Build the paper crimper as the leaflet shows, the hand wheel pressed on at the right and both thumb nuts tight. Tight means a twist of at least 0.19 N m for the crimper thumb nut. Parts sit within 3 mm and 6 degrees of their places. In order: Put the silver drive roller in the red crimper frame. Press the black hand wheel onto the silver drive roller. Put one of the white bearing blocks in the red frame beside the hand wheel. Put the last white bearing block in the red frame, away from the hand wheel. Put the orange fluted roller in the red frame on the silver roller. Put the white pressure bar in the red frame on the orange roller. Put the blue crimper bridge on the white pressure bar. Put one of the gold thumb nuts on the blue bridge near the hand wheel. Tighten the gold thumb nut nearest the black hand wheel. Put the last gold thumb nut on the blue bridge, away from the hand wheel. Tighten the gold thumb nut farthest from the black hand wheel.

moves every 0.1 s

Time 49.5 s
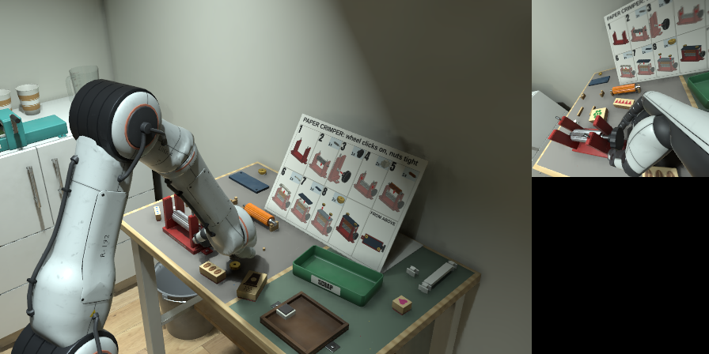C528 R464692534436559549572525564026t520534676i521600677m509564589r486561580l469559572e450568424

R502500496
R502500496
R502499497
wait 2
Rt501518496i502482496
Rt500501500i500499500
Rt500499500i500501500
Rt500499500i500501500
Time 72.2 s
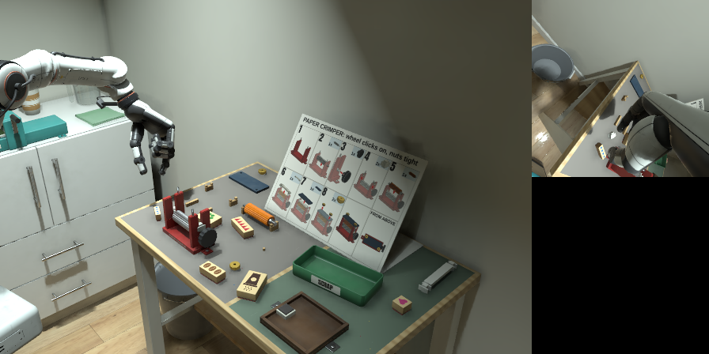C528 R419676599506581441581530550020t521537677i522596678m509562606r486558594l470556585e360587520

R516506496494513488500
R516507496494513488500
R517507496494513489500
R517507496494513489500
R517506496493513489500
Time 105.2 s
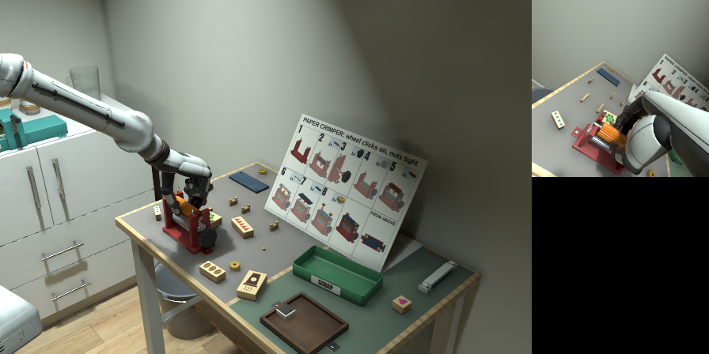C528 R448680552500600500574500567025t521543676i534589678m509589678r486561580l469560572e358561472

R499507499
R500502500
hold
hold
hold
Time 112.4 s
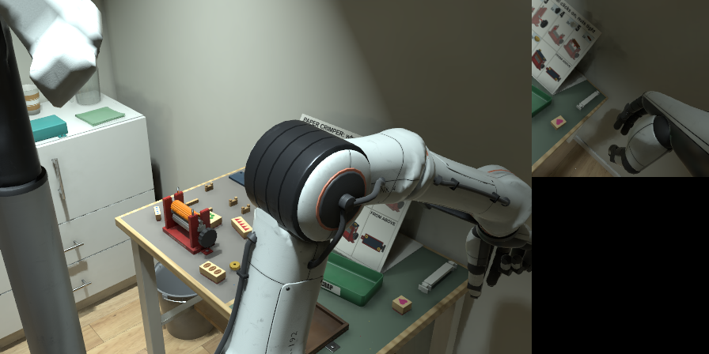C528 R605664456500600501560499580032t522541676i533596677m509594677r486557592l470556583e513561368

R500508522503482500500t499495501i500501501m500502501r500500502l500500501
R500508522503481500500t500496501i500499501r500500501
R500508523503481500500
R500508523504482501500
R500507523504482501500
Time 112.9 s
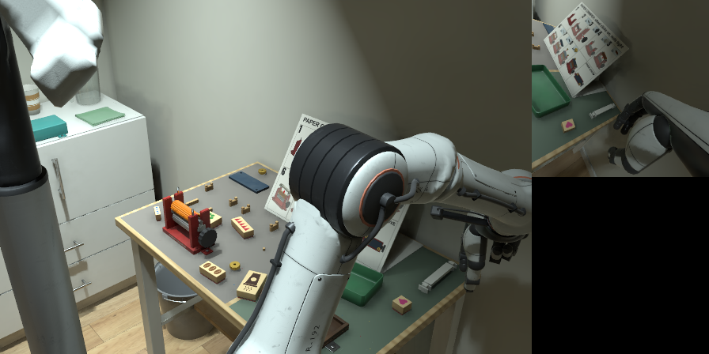C528 R605669468500600503532497595038t521537677i534596678m509596678r486557594l469556584e525566376

R500508523503481500500
R499508523503481500500
R499508523503482501500
R500507523503482501500
R500508523503481500500
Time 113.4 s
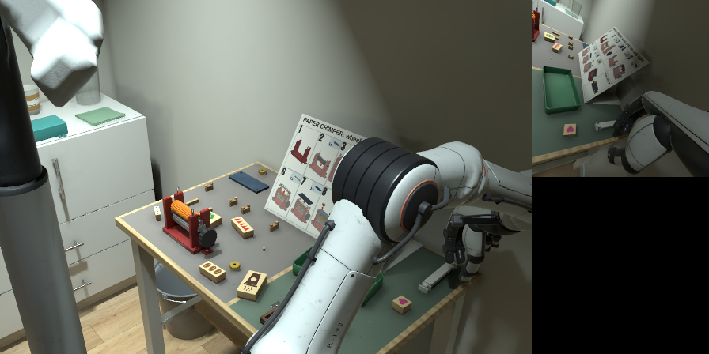C528 R605674482497600506493493600038t521537677i534596678m509596678r486557594l469556584e538575387

R500508522503481500500
R500508522503482501500
R500508523503482501500
R500508523503482500500
R500508523502482500500
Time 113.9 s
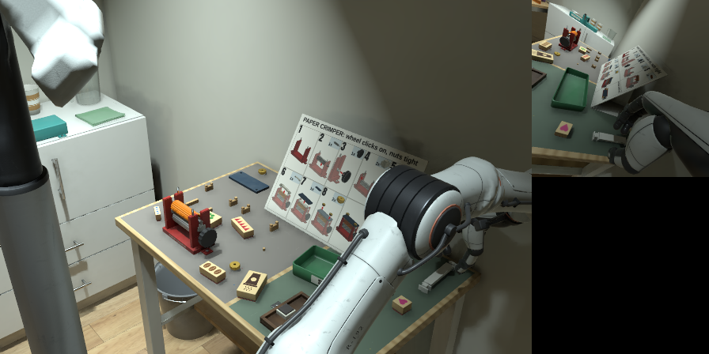C528 R605679495494599509458489590038t521537677i534596678m509596678r486557594l469556584e550590399

R500508522502482500500
R500508522502483500500
R499511519502485501500
R500515516502487501500
R500518511501491500500
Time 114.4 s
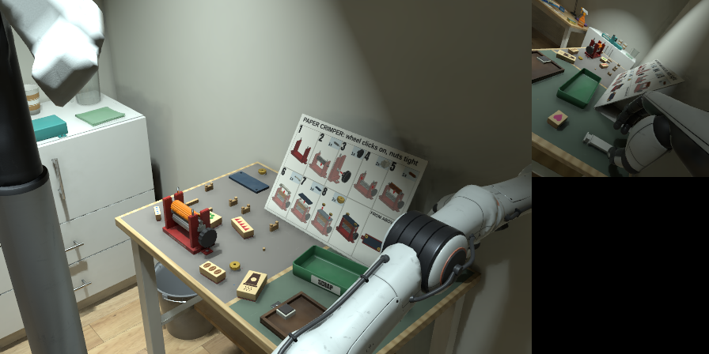C528 R605684506491599510433487573038t521537677i534596678m509596678r486557594l469556584e560617411

R499519504
R499515500
R499510499
R500505500501500500500
hold
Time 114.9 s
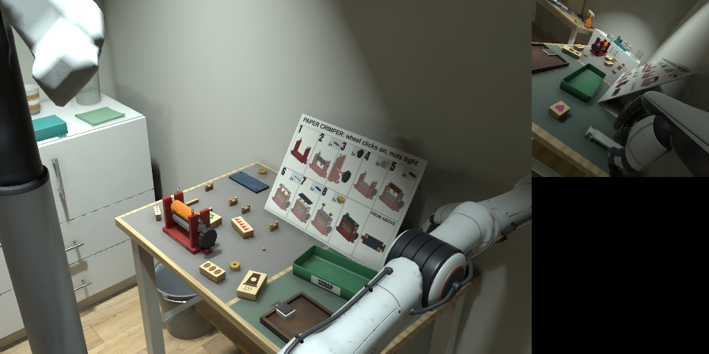C528 R605692508491599510430487571038t521537677i534596678m509596678r486557594l469556584e561624413

hold
hold
R499499499
hold
hold
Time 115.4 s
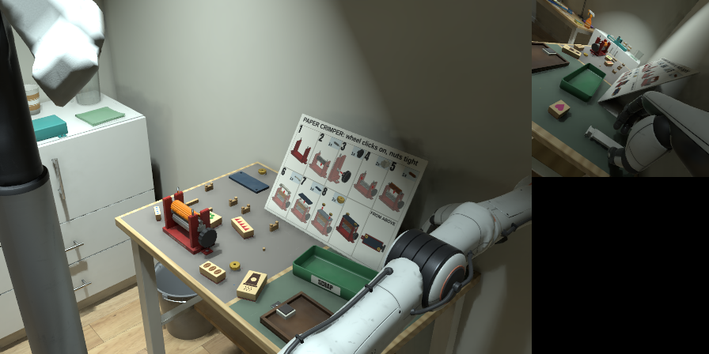C528 R605692508491599510430487571038t521537677i534596678m509596678r486557594l469556584e561624413

R499506499
R500514498500501500500
R500515498
R499510499
R499507499
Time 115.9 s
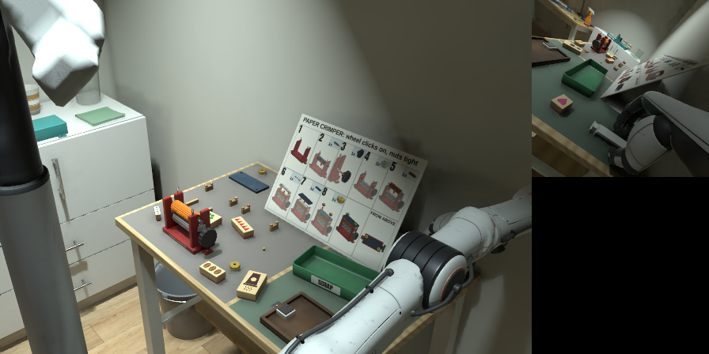C528 R605698508491599510431486571038t521537677i534596678m509596678r486557594l469556584e561624413

R499505499
hold
Rt500504500i500496500m500498500
Rt500506500i500493500m500495500
hold
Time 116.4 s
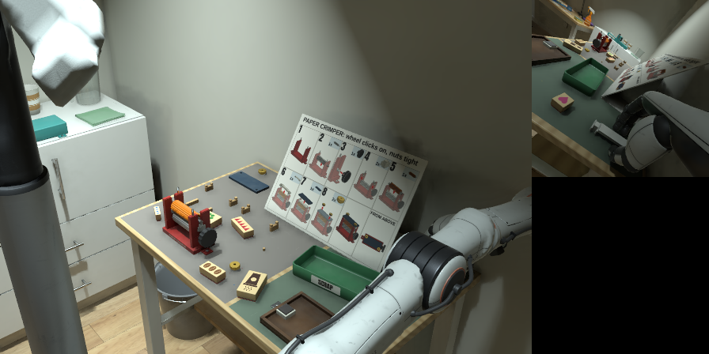C528 R605699508491599510431487571029t522541677i534591679m509593678r486557594l469556584e561625413

Rt500505499i500493499m500495500
Rt500505500i500493500m500495500
Ri500494500m500495500
Rt500503500i500495500m500495500
Rt499499500i500499499m500495500
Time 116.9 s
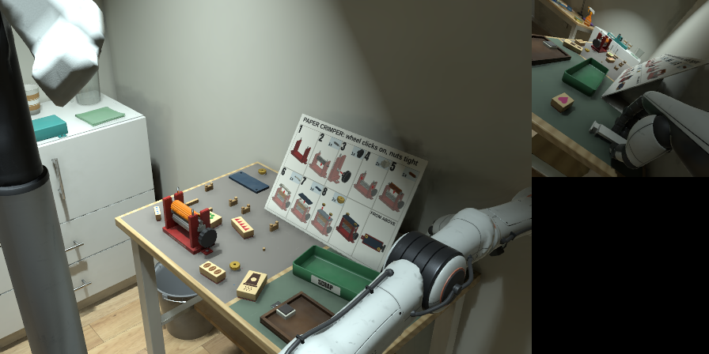C528 R605699508491599510431487571018t522545677i534584679m509586678r486557594l469556584e561625413

Rm500495500
Rt500507498i499495499m500498499l501500500
Rt502522493i498489497m499493496r500501497l501500497
Rt503534488i497483495m499488494r500500496l501501496
Rt504536486i497482493m499485493r500500496
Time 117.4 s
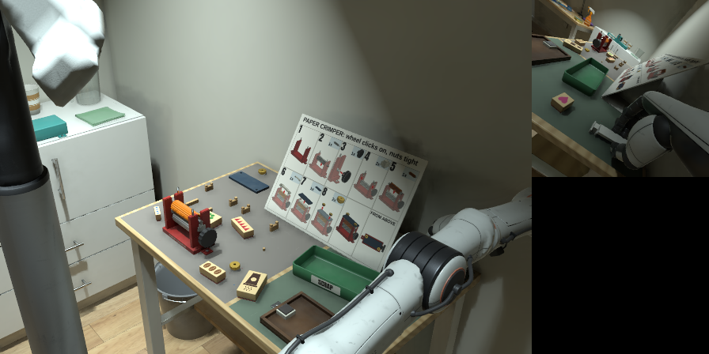C528 R605699508491599510431487571014t521547676i534582678m509584677r486557590l470556581e561625413

R499497500r500500496l501501496
R499487500i496481493r500500496
R499475499r500501496l501501497
R500467499r500501496l500501497
R500465499
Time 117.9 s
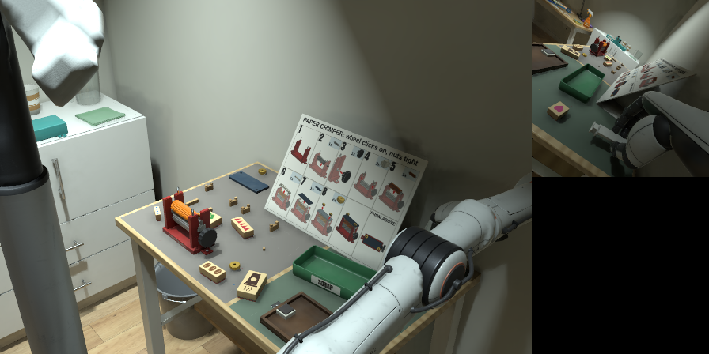C528 R605689508491599510431486571014t521548676i533582679m509584677r486558584l470558576e561622412

R498465499i497481492r500501496l500501497
R497465499
R496465500t505534487r499501497l500501497
R494467500500501500500
R491466501500503501500r499502498
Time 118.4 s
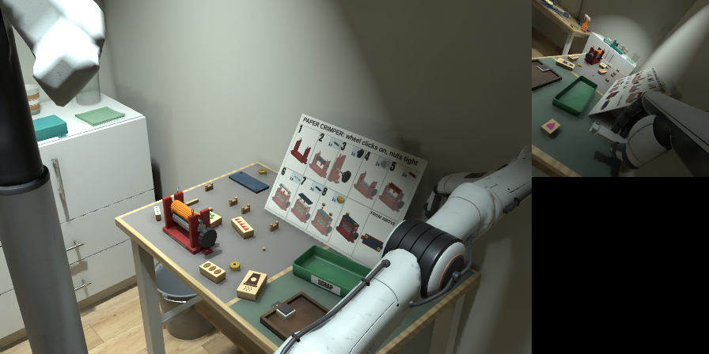C528 R604672508491599510432486572014t521547676i534581678m509584677r486559580l469559573e559618412

R489466501499503501500
R486468502499504500500
R483471504500505500500
R477471505500506500500
R472474507500508500500
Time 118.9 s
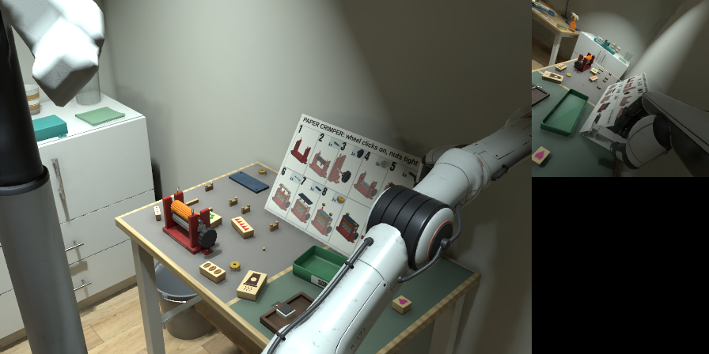C528 R594654511491599510439487578014t521547676i534581678m509584677r485560580l469559572e552602409

R463476509500511500500
R456480511500513500500
R450487513501514499500t506535487r500501499
R448494514501515499500
R447499514500516500500
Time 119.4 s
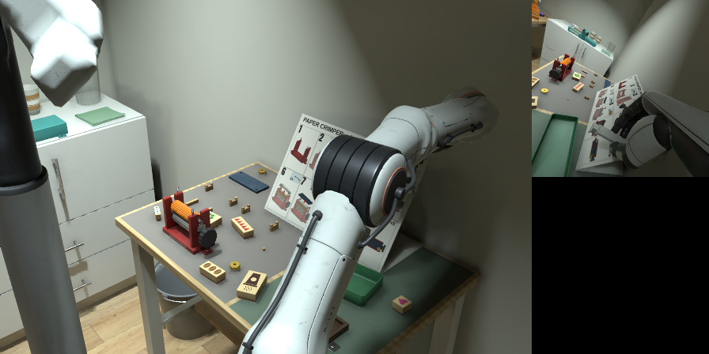C528 R569648518494599512462487592014t521547676i534581678m509584677r486561579l469559572e531579400

R447502514500516500500
R447504514501516499500
R446505514501516499500
R447505513501516499500
R448505514501515499500
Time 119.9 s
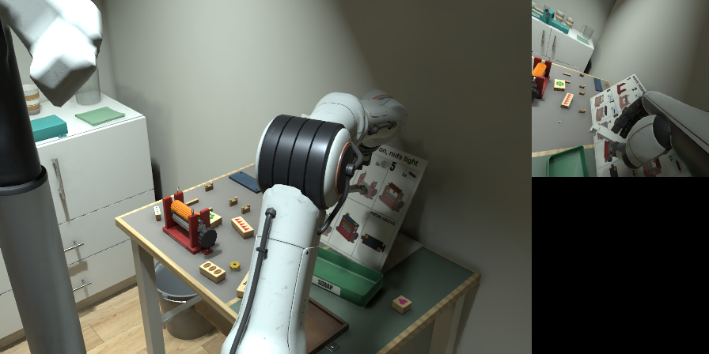C528 R540651526498599513491487599014t521547676i534581678m509584677r486561579l469559572e513568393

R457503512501512499500
R468503508500509500500
R473502506500508500500
R473502507500508500500
R473501507501507500500t507535486i495481492
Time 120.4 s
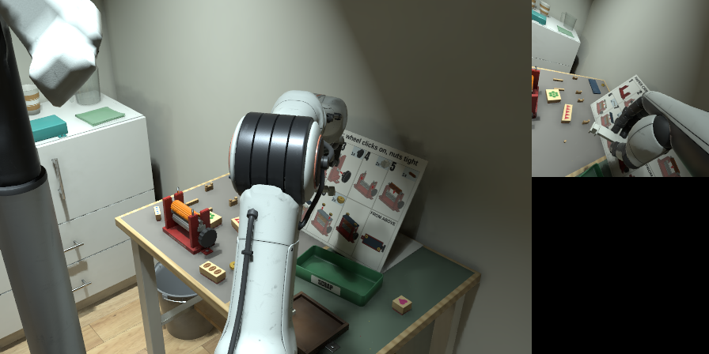C528 R523652531500599513509487599014t521547676i534581678m509584677r486561579l469559572e505567392

R474502506501507500500
R474501506500508500500
R473501506500508499500
R473502506500508499500
R473502506500508500500
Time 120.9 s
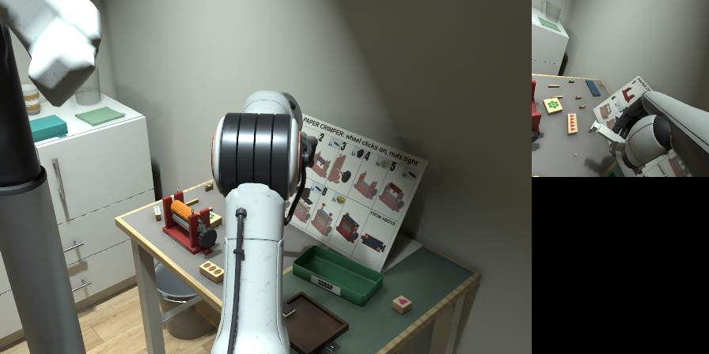C528 R509654535502599513523487596013t522547676i533582678m509583677r486561579l469559572e500567394

R474502507500508500500
R473501507500508500500
R464503509500510500500
R454504512500514500500
R448505514500515500500
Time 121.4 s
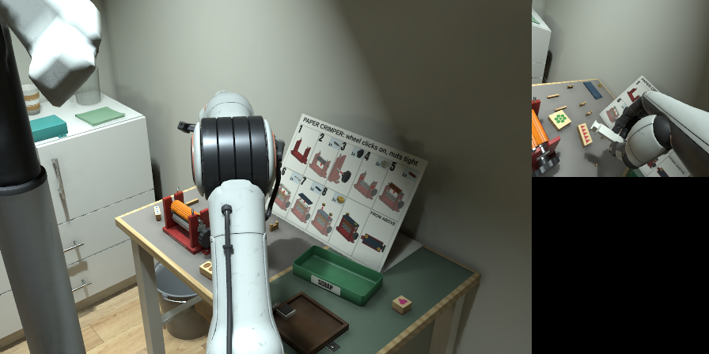C528 R489656541504599512543488589013t522547676i533582678m509583677r486561579l469559572e492571400

R446505515500516499500
R447505514500516499500t505535487i497479492m499487494
R447505514500515500500
R452505513500514500500
R457505512500512500500
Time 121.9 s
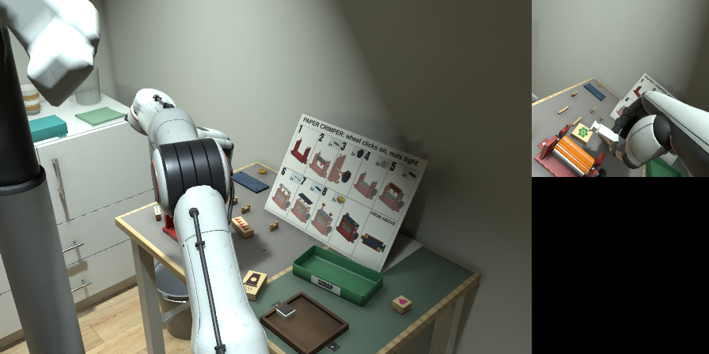C528 R461659549507599510567488573014t522547677i534582678m509583677r486561579l469559572e476586416

R462507510499511500500
R467511508499510500500
R473516506500507500500
R485518503500503500500
R496517500
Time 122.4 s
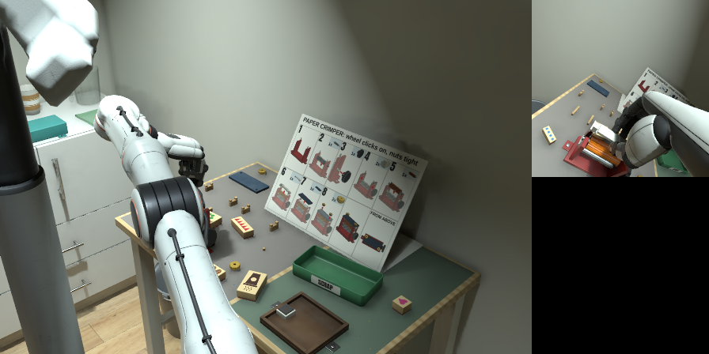C528 R447666553509599509576488564014t522547677i534582678m509583677r486561579l469559572e464608428

R501512499500500501500
R501506499
hold
hold
hold
Rt504535486i496479491
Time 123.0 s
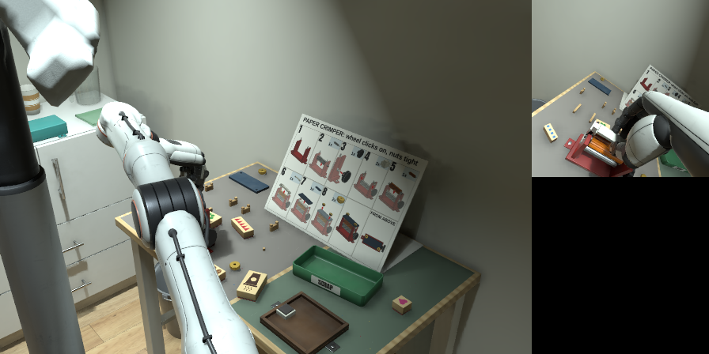C528 R448670553508599508576488564014t522547677i534582678m509583677r486561579l469559572e464608428

hold
R501499498
hold
R501498498
hold
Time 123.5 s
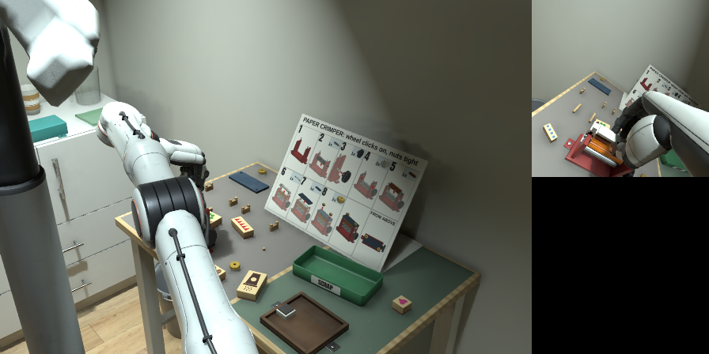C528 R448670553508599508576488564013t522547677i534581678m509583677r486561579l469559572e464608428

R501499498
hold
hold
R501500498499500502500
R501504498
R501507498499499501500
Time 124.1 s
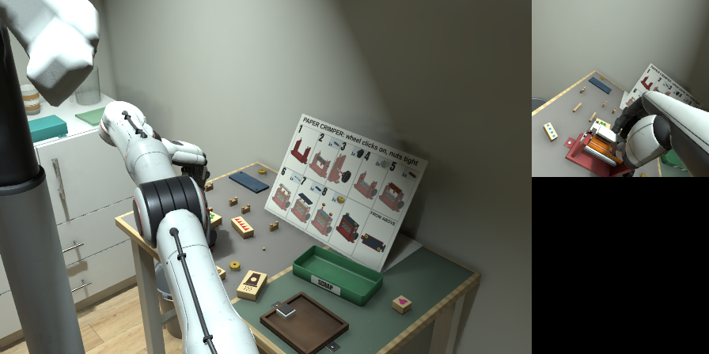C528 R448670553507599508576490564013t522547677i534581678m509583677r486561579l469559572e464607428

R499510498
R500510499500500500500
R500510498
R501507498
R501502498
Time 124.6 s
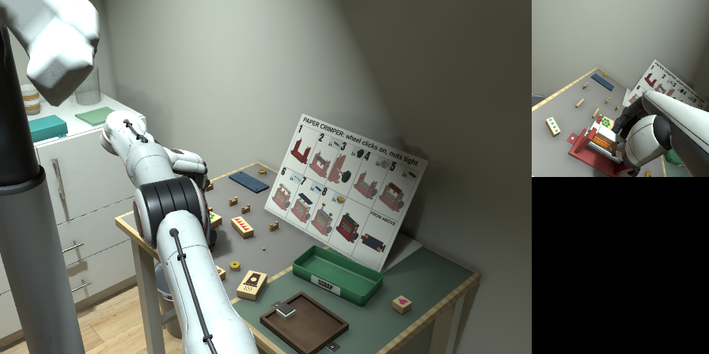C528 R448677552506600507576491564013t522547677i534581678m509583677r486561579l469559572e464608428

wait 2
Rt503523493i497486495m499492497
Rt501505499i499497499m500498499
Rt500499500i500501500m500501500
Rt500499500i500501500m500501500
Rt500499500i500502500m500502500
R500500499t500498500i500502500m500502500
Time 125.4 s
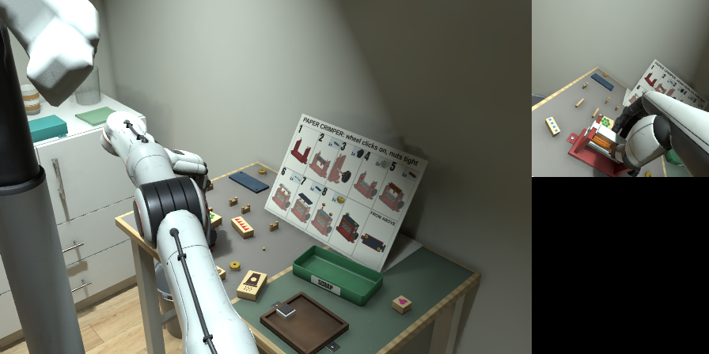C528 R448677552506600507576491564019t522544677i534584678m509585678r486561579l469559572e464608428

Rt500494500i500509500m500507500r500499502l500499502
Rt500493499i500509499m500507500r501495505l501496504
Rt500497500i500507500r500497509l501497507
Rr500499505l501499505
R501495498m500501500r500500503l501500503
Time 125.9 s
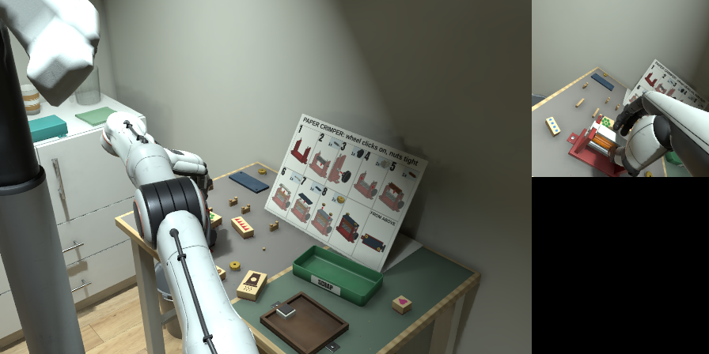C528 R448677552506600507576491564033t522539677i534594678m509593678r486557587l469556579e464608428

R501487498t500501500r500500503l500501504
R500477499l500501504
R500470498r500500503l500500504
R501469498r500500503
R501472498r500500503
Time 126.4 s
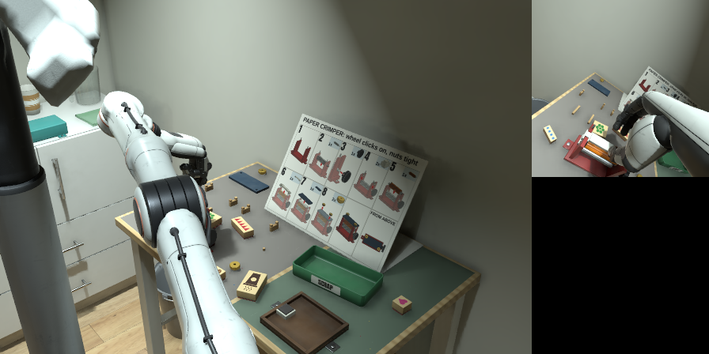C528 R448664552506600507576490564032t522539677i534594678m509593678r486557592l469556584e465607428

R500481498l501499501
R500491499
Rr500500501
hold
hold
B500501500
